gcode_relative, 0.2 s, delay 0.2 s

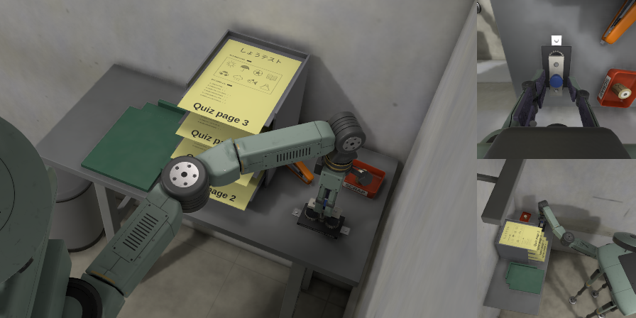R 761 408 892, 0 0 -100, 43 90 0, 40. Base. Camera 461 -417 1982, 6 66 -75, 100 -3 5

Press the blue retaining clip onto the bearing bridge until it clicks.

G91 G1 X0.2 Y0.1 Z6.5 A0.0 B0.0 C0.0 S44.4
